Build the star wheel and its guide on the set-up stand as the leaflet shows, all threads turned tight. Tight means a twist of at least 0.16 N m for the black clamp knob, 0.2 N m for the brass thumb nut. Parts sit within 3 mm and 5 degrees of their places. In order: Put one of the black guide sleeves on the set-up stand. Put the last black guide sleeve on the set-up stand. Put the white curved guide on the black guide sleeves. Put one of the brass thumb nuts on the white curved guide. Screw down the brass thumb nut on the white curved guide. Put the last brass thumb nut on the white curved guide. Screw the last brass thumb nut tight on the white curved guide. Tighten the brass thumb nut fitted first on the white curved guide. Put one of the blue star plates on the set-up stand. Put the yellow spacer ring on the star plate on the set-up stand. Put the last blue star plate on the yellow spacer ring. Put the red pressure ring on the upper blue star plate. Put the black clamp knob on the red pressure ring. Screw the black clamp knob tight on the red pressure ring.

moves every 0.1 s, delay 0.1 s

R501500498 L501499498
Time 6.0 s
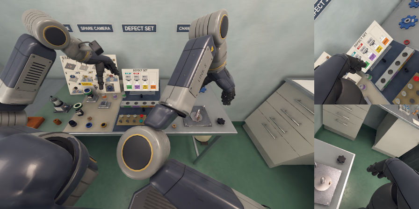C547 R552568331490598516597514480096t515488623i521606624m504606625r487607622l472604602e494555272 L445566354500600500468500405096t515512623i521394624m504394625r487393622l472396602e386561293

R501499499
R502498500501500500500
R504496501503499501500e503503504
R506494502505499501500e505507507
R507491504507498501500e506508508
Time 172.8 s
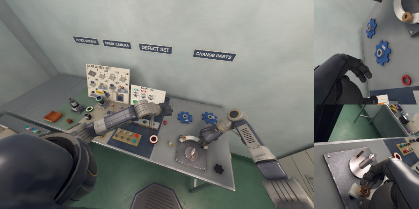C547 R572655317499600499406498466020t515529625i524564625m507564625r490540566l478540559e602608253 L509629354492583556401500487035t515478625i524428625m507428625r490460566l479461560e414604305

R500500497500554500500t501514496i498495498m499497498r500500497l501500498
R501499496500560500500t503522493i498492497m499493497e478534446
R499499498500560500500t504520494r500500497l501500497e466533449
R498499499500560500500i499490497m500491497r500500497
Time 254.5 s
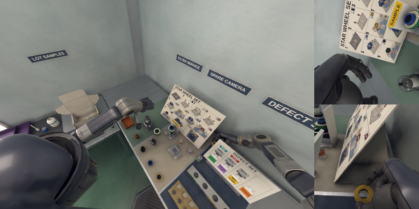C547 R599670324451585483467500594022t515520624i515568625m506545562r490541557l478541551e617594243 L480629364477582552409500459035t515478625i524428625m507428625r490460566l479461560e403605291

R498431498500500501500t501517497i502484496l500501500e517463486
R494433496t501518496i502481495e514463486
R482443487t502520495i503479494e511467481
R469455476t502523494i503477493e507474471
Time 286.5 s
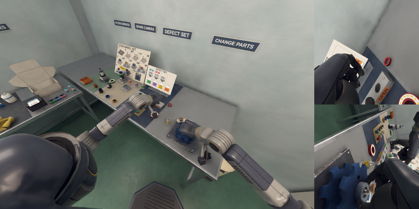C547 R542636328525583550410500544020t515523624i515572625m507544564r490541558l478541552e605611238 L499631378498590543422526442029t516483607i516422607m506456574r490460566l478461560e419613298

R500498498504500498500
R499496498506499497500m500501500r500502499
R500496498504495497500
R501497498501490499500
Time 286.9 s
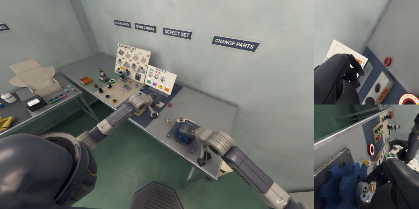C547 R542635328527580554410500544021t516523624i515572625m507545563r490542556l478541551e604612237 L499631378498590543422526443029t516483607i516422607m506456574r490460566l478461560e419613298

R501499498500486500500e522474504
R501499498500484500500t500515497i502486497
R502499498500485500500t500516497i502485497
R501499498500487500500t500519495i503482496
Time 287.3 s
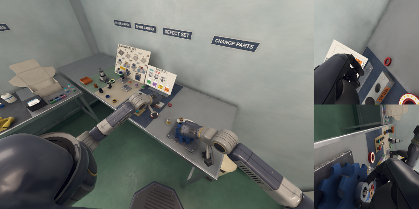C547 R542635328517579559403501526021t516523624i515572625m507545563r490543556l478541551e612603238 L499631378498590543422526443029t516483607i516422607m506456574r490460566l478461560e418613298

R501499499500493500500t501520495i503481495
hold
Ri502480495
hold
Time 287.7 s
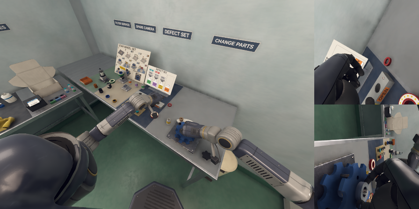C547 R542634328510579561401501514020t514523624i516572625m507545563r490543556l478541551e616597239 L499631378498590543422526442029t516483607i516422607m506456574r490460566l478461560e418613298

hold
R500499499500503502500
R500500499500505503500
R499501499500504502500
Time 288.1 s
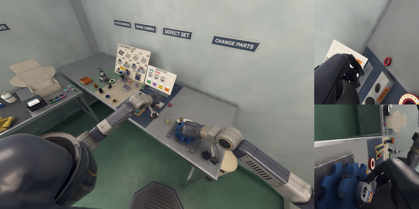C547 R543635328510579560401499517020t514523624i516572625m507545563r490543556l478541551e615598238 L499631378498590543422526443029t516483607i516422607m506456574r490460566l478461560e419613298

R499502498
R500503498
R500503499
R500504499
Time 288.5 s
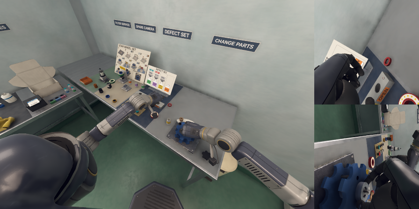C547 R542636328510579560402498519020t514523624i516572625m507545563r490543556l478541551e614600237 L499631378498590543422526443029t516483607i516422607m506456574r490460566l478461560e418613298

R499505499
R500505499t503520495
R500504499
hold
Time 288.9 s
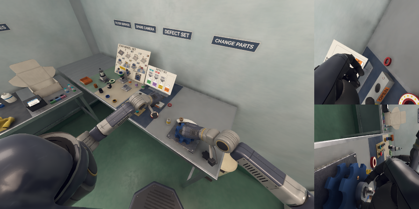C547 R542638328510579560402498519020t515523624i516572625m507545563r490543556l478541551e614601237 L499631378498590543422526443029t516483607i516422607m506456574r490460566l478461560e418613298

Rt502516496i501484496
Rt501506499i500495499
Rt500499500i500501500
Rt501498500i501502500
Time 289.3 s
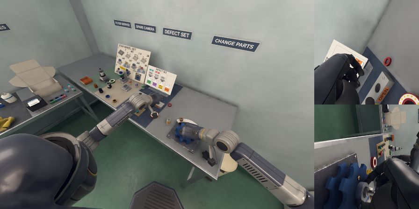C547 R542638328511579560402498519021t514523624i515573625m507545563r490543556l478541551e614601237 L499631378498590543422526443029t516483607i516422607m506456574r490460566l478461560e419613298

Rt501497500i501503500
Rt500496500i500504500
Rt501487500i500511500m500499505r500498504l500500503
Rt501485500i499509500m500498507l500499503
Rt501487500i499505500m500498507r500498507l501498506
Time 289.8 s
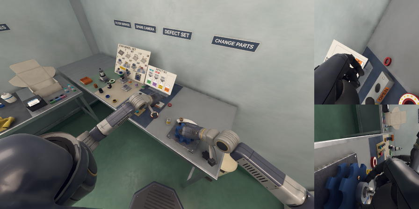C547 R542638328510579560402498519030t514517624i516579625m507545564r490543556l478541551e614601237 L499631378498590543422526442029t516483607i516422607m506456574r490460566l478461560e419613298

Rt501492500m500500506l500499504
Rt501496500m500500504l500500503
Rt501501500m500500503r500500502l500500502
Rt500505500r500500502
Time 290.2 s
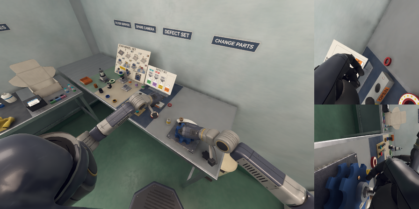C547 R543638328511579560402498519045t515504624i515584625m507543573r490540563l478540557e614601237 L499631378498590543422526443029t516483607i516422607m506456574r490460566l478461560e418613298

hold
Rt499504500r500500502l501500501
hold
Rt500504500
Rt500505500
hold
R499498499t500505500
R498495499t500506500
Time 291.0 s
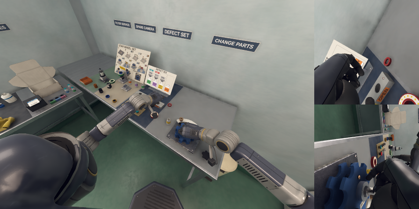C547 R543639328511579560402498519042t515507624i515584625m507543574r490540566l479540559e614601237 L499631378498590543422526443029t516483607i516422607m506456574r490460566l478461560e418613298

R498491499
R499488499t500503500
R500485499t500498500
R500481499
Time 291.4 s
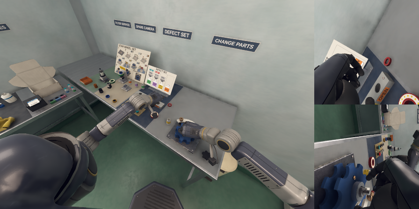C547 R542635328510579560402498519036t515512624i515584625m507543574r490540566l479540559e614600237 L499631378498590543422526443029t516483607i516422607m506456574r490460566l478461560e419613298

R500481498
R500483499
R500489499
R500495499
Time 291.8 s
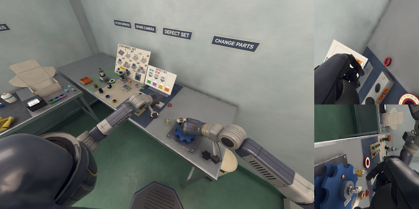C547 R542628328510579560402498519039t515510624i515584625m507543574r490540566l479540559e616597239 L499631378498590543422526443029t516483607i516422607m506456574r490460566l478461560e418613298

hold
R500499499
hold
R500494499 L502496501499499500500
R502486500500501500500 L505491504497497499500
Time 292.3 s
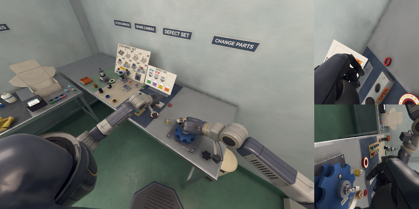C547 R542626328510579560402498519039t515510624i515584625m507543574r490540566l479540559e616596240 L499631378498590543422526443029t516483607i516422607m506456574r490460566l478461560e418613298

R512481504499505500500 L514496511493494499500
R529481510499513500500 L525512520488489498500
R544487516499519500500 L533524528484484497500
R553495518498523500500e504496492 L537529531482481496500
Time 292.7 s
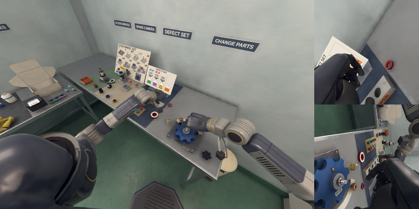C547 R549619330516580558404499528039t515510624i515584625m507543574r490540566l479540559e618593240 L505632384496594533429520433029t516483607i516422607m506456574r490460566l478461560e426610308

R556500519498524500500e502498494 L537530530483481494500
R556501520499524500500e500500497 L533530528484482494500
R556501520499525500500e499501502 L524527521488485495500
R556501520499525500500e499500506 L512521510495492497500
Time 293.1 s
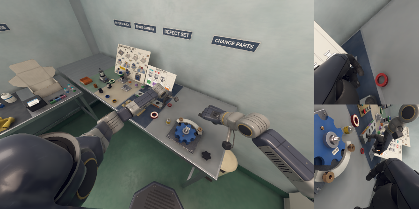C547 R573619338534582547420499560039t515510624i515584625m507543574r490540566l479540559e618592237 L520645395497600505451503413029t516483607i516422607m506456574r490460566l478461560e447602320

R551505519499523500500e498502508 L502515503499497498500
R544513516500520500500e496505508
R531518512500514500500e495508505
R515520506500507500500
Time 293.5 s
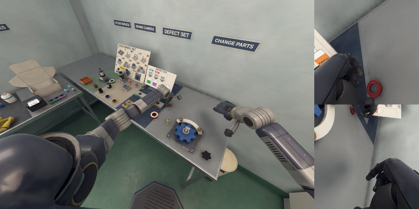C547 R597622346547583531445500584039t515510624i515584625m507543574r490540566l479540559e618593239 L524652398500600500458500409029t516483607i516422607m506456574r490460566l478461560e454601321

R503515501
R499507499 L499500499
hold
hold
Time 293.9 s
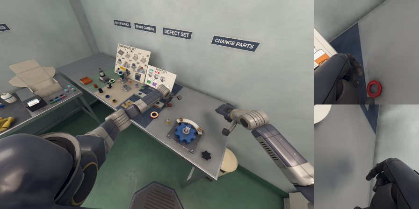C547 R601628348549583528450500587039t515510624i515584625m507543574r490540566l479540559e616596239 L524652398500600500458500409029t516483607i516422607m506456574r490460566l478461560e454601321

hold
hold
hold
R498499499 L498499499
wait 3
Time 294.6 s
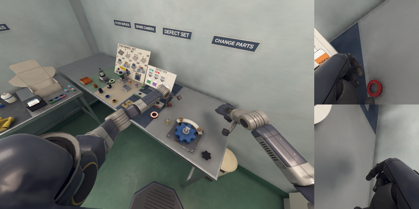C547 R601628348549583528450500587039t515510624i515584625m507543574r490540566l479540559e616596239 L523652398500600500458500409029t516483607i516422607m506456574r490460566l478461560e454601321

L500505496
L502511493
L502512494500500501500
L500509498
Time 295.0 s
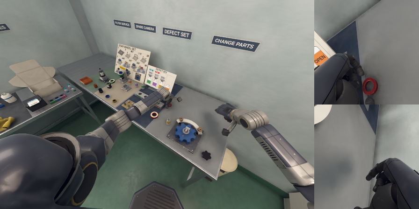C547 R601628348549583528450500587039t515510624i515584625m507543574r490540566l479540559e616597239 L524655397500600500458500409029t516483607i516422607m506456574r490460566l478461560e454602320

L499505499
hold
hold
L499500499t501496500i500504501
Lt501495499i500505500
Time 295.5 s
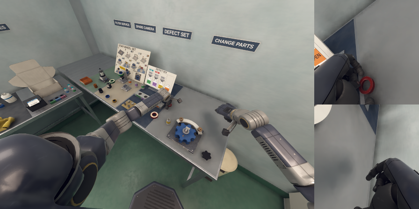C547 R601628348549583528450500587039t515510624i515584625m507543574r490540566l479540559e616596239 L524657397499600500458500409029t516483607i516422607m506456574r490460566l478461560e454603320

hold
Lt501497500i501505500
Li500505500
hold
